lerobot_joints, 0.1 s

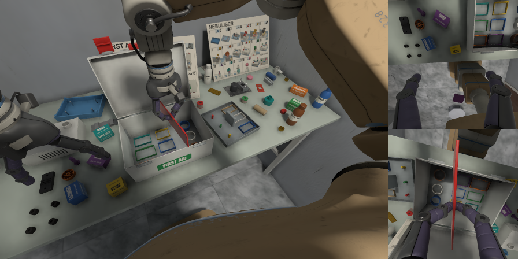R joints 120 -2 -115 79 -71 33 68, 414 -81 216, 0 -1 -100, -20 98 -1, 0, tips 0 -6 145, 0 7 146. L joints 133 22 -108 120 -69 33 -82, 312 172 260, 0 0 -100, 0 -100 0, 126, tips 0 75 146, 0 -74 147. Torso joints 556. Base. Camera 85 -26 568, 56 -23 -79, -38 -92 0
{"right_j1.pos": 119.6, "right_j2.pos": -1.7, "right_j3.pos": -114.8, "right_j4.pos": 78.5, "right_j5.pos": -71.3, "right_j6.pos": 33.4, "right_j7.pos": 67.9, "right_grip.pos": 0, "right_thumb_x.pos": 0.0, "right_thumb_y.pos": -6.4, "right_thumb_z.pos": 145.0, "right_index_x.pos": 0.0, "right_index_y.pos": 7.5, "right_index_z.pos": 145.7, "left_j1.pos": 132.7, "left_j2.pos": 22.4, "left_j3.pos": -108.1, "left_j4.pos": 120.3, "left_j5.pos": -69.1, "left_j6.pos": 32.9, "left_j7.pos": -82.3, "left_grip.pos": 100, "left_thumb_x.pos": 0.0, "left_thumb_y.pos": 74.6, "left_thumb_z.pos": 146.0, "left_index_x.pos": 0.0, "left_index_y.pos": -74.1, "left_index_z.pos": 146.5, "t1.pos": 555.7, "forward.pos": 0.0, "left.pos": 0.0, "turn_left.pos": 0.0}

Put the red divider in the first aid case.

{"right_j1.pos": 119.9, "right_j2.pos": -1.5, "right_j3.pos": -114.2, "right_j4.pos": 79.5, "right_j5.pos": -71.6, "right_j6.pos": 33.1, "right_j7.pos": 68.8, "right_grip.pos": 0, "right_thumb_x.pos": 0.0, "right_thumb_y.pos": 15.3, "right_thumb_z.pos": 132.4, "right_index_x.pos": 0.0, "right_index_y.pos": -27.3, "right_index_z.pos": 122.7, "left_j1.pos": 133.1, "left_j2.pos": 22.9, "left_j3.pos": -107.6, "left_j4.pos": 121.4, "left_j5.pos": -69.0, "left_j6.pos": 32.9, "left_j7.pos": -81.4, "left_grip.pos": 100, "left_thumb_x.pos": 0.0, "left_thumb_y.pos": 74.6, "left_thumb_z.pos": 146.0, "left_index_x.pos": 0.0, "left_index_y.pos": -74.1, "left_index_z.pos": 146.5, "t1.pos": 555.7, "forward.pos": 21.9, "left.pos": -9.0, "turn_left.pos": 0.2}
